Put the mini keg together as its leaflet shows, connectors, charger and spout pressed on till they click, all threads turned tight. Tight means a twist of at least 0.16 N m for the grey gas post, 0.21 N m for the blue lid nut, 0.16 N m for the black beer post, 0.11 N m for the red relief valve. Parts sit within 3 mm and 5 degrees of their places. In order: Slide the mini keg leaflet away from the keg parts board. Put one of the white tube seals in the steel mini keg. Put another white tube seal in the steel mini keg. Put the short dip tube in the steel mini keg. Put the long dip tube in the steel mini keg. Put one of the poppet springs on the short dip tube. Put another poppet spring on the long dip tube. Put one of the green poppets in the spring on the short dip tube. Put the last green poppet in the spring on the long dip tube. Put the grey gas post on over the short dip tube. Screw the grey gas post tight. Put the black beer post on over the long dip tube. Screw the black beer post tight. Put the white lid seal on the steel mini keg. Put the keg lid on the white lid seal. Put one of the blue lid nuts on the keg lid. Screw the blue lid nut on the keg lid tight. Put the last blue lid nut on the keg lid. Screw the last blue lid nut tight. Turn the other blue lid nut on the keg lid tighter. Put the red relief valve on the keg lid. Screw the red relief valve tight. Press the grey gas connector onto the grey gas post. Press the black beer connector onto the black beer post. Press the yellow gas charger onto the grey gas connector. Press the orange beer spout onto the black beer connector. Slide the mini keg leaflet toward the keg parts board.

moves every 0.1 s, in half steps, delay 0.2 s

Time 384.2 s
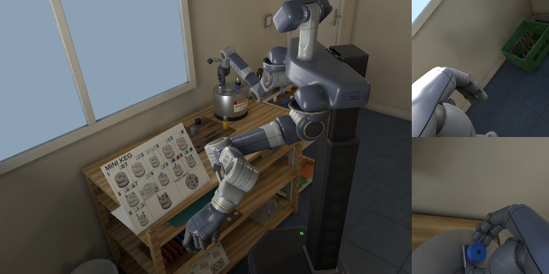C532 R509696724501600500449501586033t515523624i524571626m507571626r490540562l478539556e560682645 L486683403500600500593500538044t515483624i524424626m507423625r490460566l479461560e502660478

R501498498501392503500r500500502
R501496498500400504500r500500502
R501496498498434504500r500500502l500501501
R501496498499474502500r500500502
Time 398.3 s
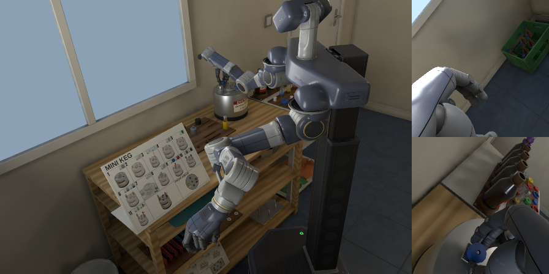C532 R509696725500600500563500577025t515525624i524565626m506566625r490541557l478541551e543672647 L486682403500600500593500538044t515483624i524424626m507423625r490460566l479461560e502660478

R503496497502390501500l500498506
R503498499502390501500i500501500r500499505l500500504e562526495
R501498498499390502500l500500502
R501496498499388502500r500501503l501500502
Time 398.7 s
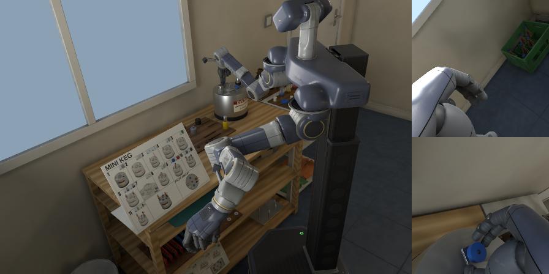C532 R509696724501600500490500600034t515523624i524571626m506571625r490540561l478539556e558681645 L486682403500600500593500538044t515483624i524424626m507423625r490460566l479461560e502660478

R502496501501390503500t499500500r500500502
R502496501501394503500r500500502
R503496499499398502500l500500501
R503496499500428504500l500500501
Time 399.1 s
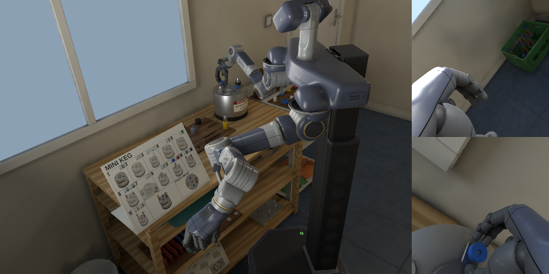C532 R509697724501600500415501552033t515523624i524571626m506571625r490540565l479539558e563675650 L486682403500600500593500538044t515483624i524424626m507423625r490460566l479461560e502660478

R501496498500470504500
hold
hold
R501496498500502500500t500501500i500497500m500498500
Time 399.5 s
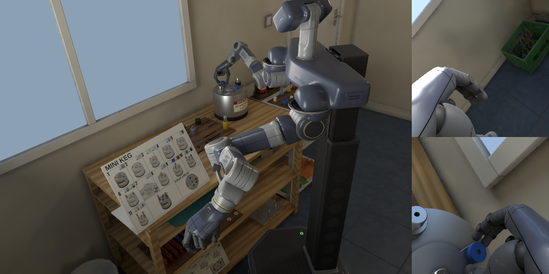C532 R509696725500600500402500522033t515523624i524571626m506571625r490540566l479539559e562667654 L486682403500600500593500538044t515483624i524424626m507423625r490460566l479461560e502660478

R501498498500504500500t500504500i500494500m500495500
R501498498500504500500i500494500
R503498497500506500500t500504500i500493500m500495500
Rt500503500i500493500m500495500
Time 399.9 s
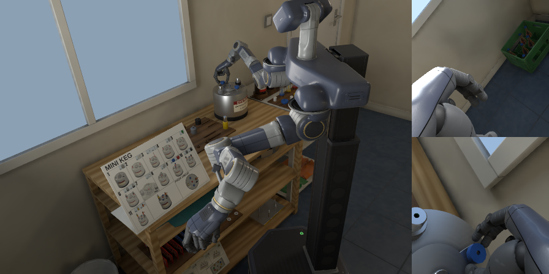C532 R509696724500600500403500524028t515525624i524567626m506567625r490540566l479539559e562668654 L486682403500600500593500538044t515483624i524424626m507423625r490460566l479461560e502660478

R503498499500504500500t500504500i499493499m500495500
R503498499500506500500t500502500i499497499m500498499
R503498497500512500500t501509498i499495498m500496498r500501498l500500499
R503498497500548500500t502513496i499494497m500495497r500500497l501500497
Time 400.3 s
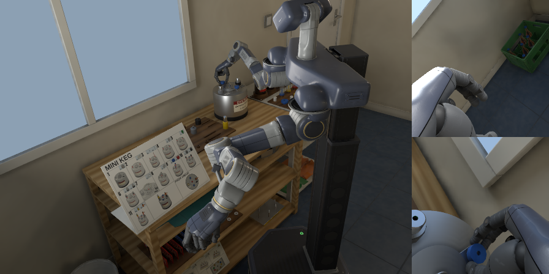C532 R509696725500600500404500527021t515527625i524562626m506564626r490540566l479539559e562669653 L486683403500600500593500538044t515483624i524424626m507423625r490460566l479461560e502660478

R503498497501588498500t502512497i499494498
R503498497500606500500t502513497i498492498m500493498r500500497l501501497e502554466
R501498498500610500500t502513496i498490497m500491497r500500497
R501498498500610500500t502515496i498489497m500490497r500500497l500500498
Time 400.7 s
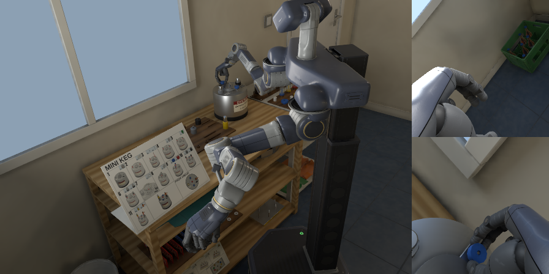C532 R509696724500600500433500574020t515529624i525563626m506564625r490540563l479540556e563679647 L486682403500600500593500538044t515483624i524424626m507423625r490460566l479461560e502660478

R503498499500610500500t502516495m500490496r500500497l500500498
R503498497500610500500l500500498
R502498496500610500500r500501497l500501498e437460513
R502498496498608499500
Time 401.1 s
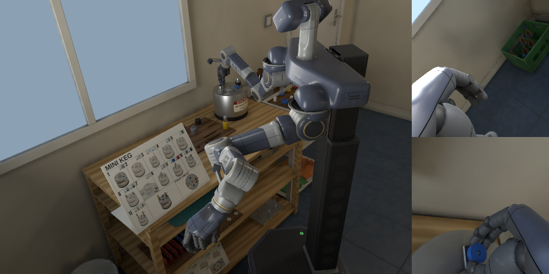C532 R509696725499600500509500600019t514529624i525562626m506563625r491540559l479540553e554680645 L486682403500600500593500538044t515483624i524424626m507423625r490460566l479461560e502660478

R502496496498600499500
R502496496501564498500t503517496r499501499l500501499
R503496495501524498500
hold
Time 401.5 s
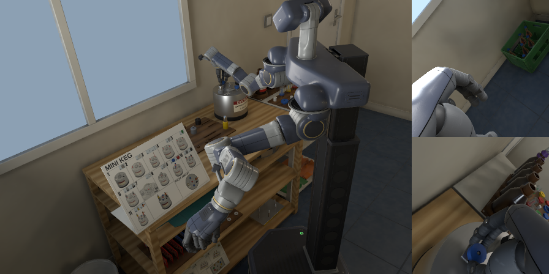C532 R509696725500600500567500574019t514529624i525561626m506563625r491541557l479541552e541668648 L486682403500600500593500537044t515483624i524424626m507423625r490460566l479461560e502660478

Rt503517495r500501499l500500499
Rt502513496i498492497m500493497
Rt501505499i499497499m500497499
R502498496497496501500t500499500i500501500m500501500r500499501l500500501
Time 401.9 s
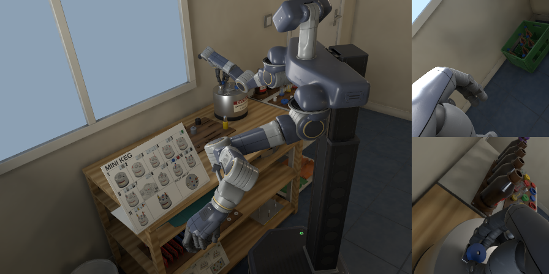C532 R509696725500600501571499571019t515529624i525562626m506564625r490542556l478542551e540667648 L486682403500600500593500538044t515483624i524424626m507423625r490460566l479461560e502660478

R502498496499492502500t500498500i500502500m500502500
R502498496500486500500t500497500i500503500m500503500
R503498499500454500500t500496500i500503500m500503500
R503498499500414500500t500495500i499508499m500506499r500500503l500500501
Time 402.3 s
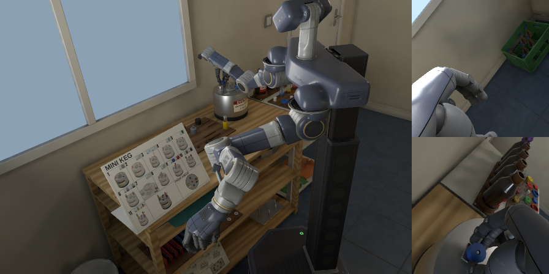C532 R509696724500600500563500578025t515526624i525566626m506567626r490541557l478542552e541669648 L486682403500600500593500538044t515483624i524424626m507423625r490460566l479461560e502660478

R503498497500394500500t500497500i499506499m500504499r500499504l501498505e577558487
R503498497500390500500i499503500m500502500l501499503
R503498499499390502500i499500500l501497504
R503498499499390502500r500500502l501498503
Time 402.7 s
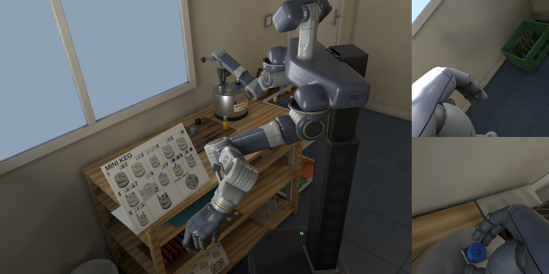C532 R509696724501600500500500600034t515523624i524572625m506571625r490540561l478540555e556680646 L486682403500600500593500538044t515483624i524424626m507423625r490460566l479461560e502660478

R501498498501390503500l500499504
R502496501501390503500r500500502l500500502
R502496501499394502500r500500502
R503496499499398502500r500500502
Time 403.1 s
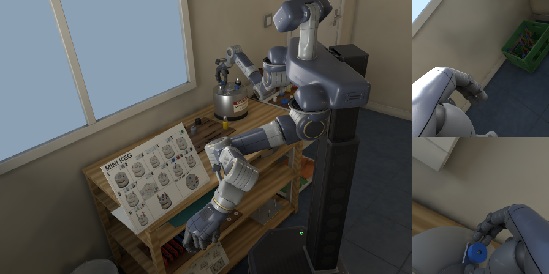C532 R509696724501600500426501568034t515523624i524571625m506571625r490540563l478538559e563678648 L486682403500600500593500538044t515483624i524424626m507423625r490460566l479461560e502660478

R501496498500430504500r500500502
R500496496501470503500l500501501
Rr500500501
hold
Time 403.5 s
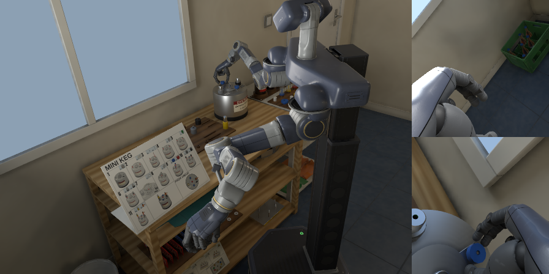C532 R509696724500600500403500522034t515523624i524571625m506571625r490540565l478539559e562667654 L486682403500600500593500537044t515483624i524424626m507423625r490460566l479461560e502660478

R503498499t500502500i500499500m500498500
Rt500505500i500495500m500495500
R503498499500504500500t500505500m500495500
R503498499500506500500t500505500i500495500m500495500
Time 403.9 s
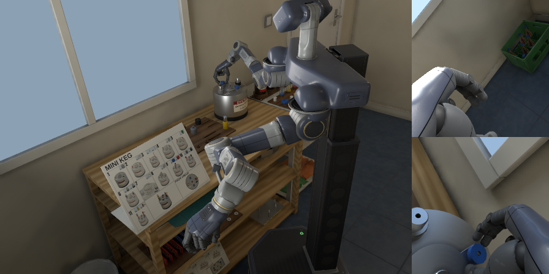C532 R509696724500600500403500522030t515524624i524569625m506569625r490540566l478539560e562667654 L486682403500600500593500538044t515483624i524424626m507423625r490460566l479461560e502660478

Rt500499500i500495500m500495500
R501498498500504500500t500499500i500495500m500495500
R501498498500506500500t500502500i500499500m500499500
Rt501509498i499498499m500497498r500500499l501500499
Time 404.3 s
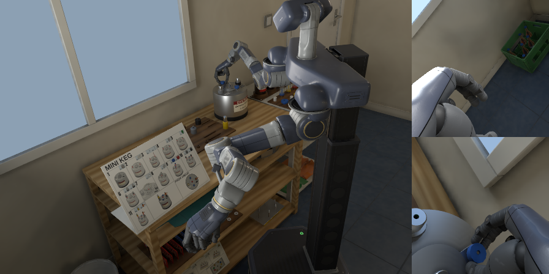C532 R509696725500600500403500526024t515525625i524564626m506564626r490540566l478539560e562668653 L486682403500600500593500538044t515483624i524424626m507423625r490460566l479461560e502660478

R505498498500506500500t501515496i499496498m500495497r500500497l501500497e509504500
R503498497500536500500t501517495i499493498m499493497
R503498499500574500500i499493498m499492497r500500497l501500497
R501498498500598500500t502516496i499492498r500500497l501500497
